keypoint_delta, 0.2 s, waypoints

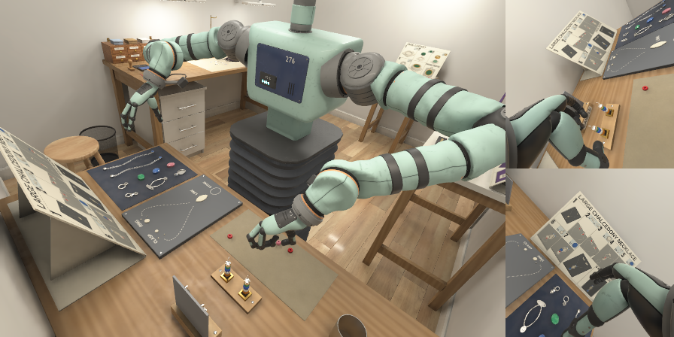R -282 363 702, 0 100 0, -69 0 -72, 81, tips 13 -10 103, 18 89 104, 3 90 105. L 86 452 357, 1 100 0, 98 -1 20, 29, tips 13 -11 91, 13 -68 91, 6 -36 62. Base. Camera 582, 6 57 82, 99 -10 0

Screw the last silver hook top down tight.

R500500500499500501499500501t500500500 L517493498488500528508499473t499501500i500500500m500500500 B500499500
